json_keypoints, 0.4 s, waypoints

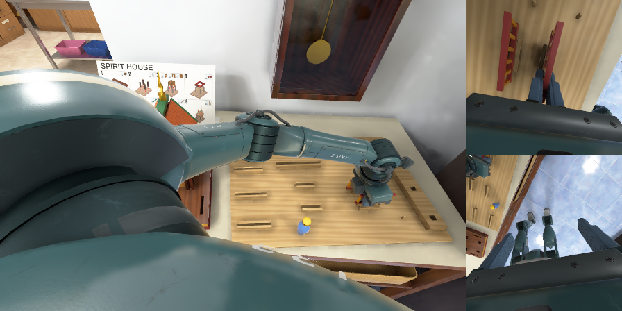R 382 -166 454, 0 0 -100, 0 -100 0, 110. L 592 53 55, 21 -17 -96, -63 -77 -1, 7. Base. Head 49 49. Camera 81 59 630, 44 50 -75, 75 -66 0
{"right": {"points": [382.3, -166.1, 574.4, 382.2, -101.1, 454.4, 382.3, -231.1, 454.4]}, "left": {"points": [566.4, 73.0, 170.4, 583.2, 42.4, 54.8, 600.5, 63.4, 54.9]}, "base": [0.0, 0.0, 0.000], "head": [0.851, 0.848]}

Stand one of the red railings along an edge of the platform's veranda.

{"right": {"points": [382.1, -166.2, 574.6, 382.0, -101.1, 454.6, 382.1, -231.1, 454.5]}, "left": {"points": [567.5, 73.0, 311.4, 586.3, 45.2, 195.8, 599.1, 60.7, 195.9]}}
